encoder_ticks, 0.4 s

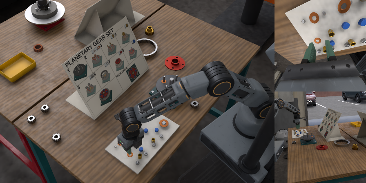R joints -66 44 75 0 62 62, 285 506 57, 0 -1 -100, 7 -100 1, 31. Torso joints 459. Base. Camera -256 920 1189, 50 -42 -76, -63 -77 0
1296,2544,2902,2044,2750,2757,31,459,0,0,2048

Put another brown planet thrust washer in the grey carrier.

1287,2565,2883,2046,2745,2765,31,459,0,0,2048
